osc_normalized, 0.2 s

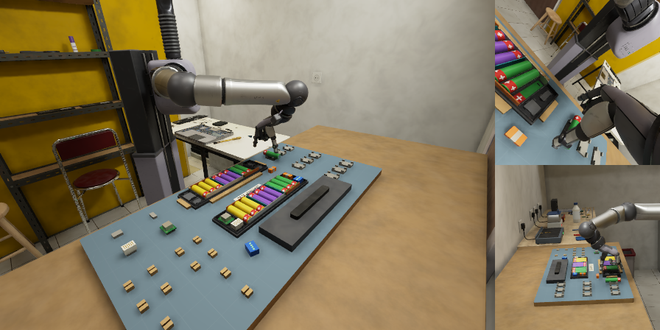R 420 -305 74, 0 0 -100, -77 64 0, 53, tips 12 -6 104, 13 84 105, 5 37 62, -8 34 55. Base. Camera 420 -1004 350, -8 90 -44, 100 7 -4

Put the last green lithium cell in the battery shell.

[0.065, 0.069, -0.026, 0.000, 0.000, 0.000, -0.33, 0.000, 0.000, 0.000, 0.000, 0.000, 0.000, 0.000, 0.000, 0.000, 0.000, 0.000, 0.000, 0.000, 0.000, 0.000]
